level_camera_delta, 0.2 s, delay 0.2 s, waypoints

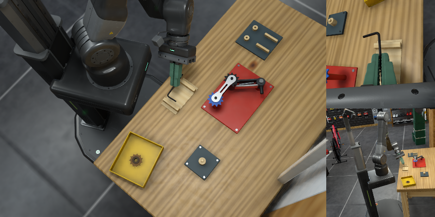R -58 1031 466, -11 69 -72, -81 35 46, 3. Camera 1109, -9 94 34, 100 9 0

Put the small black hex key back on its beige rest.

R500534500503515483497
